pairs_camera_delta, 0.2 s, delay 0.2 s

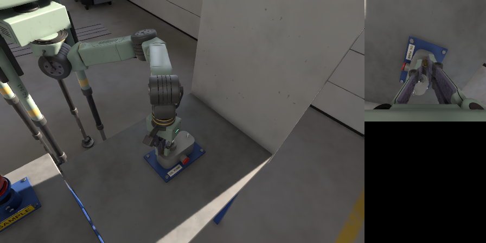R -60 89 686, -7 67 74, -87 -40 28, 11. Base. Camera 1501, 7 -67 -74

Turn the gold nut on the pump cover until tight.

position x=+0 y=+0 z=+0 rotation rx=-1.3 ry=+12.6 rz=+14.0 grip=+15 | base forward=+0 left=+0 turn_left=+0.0
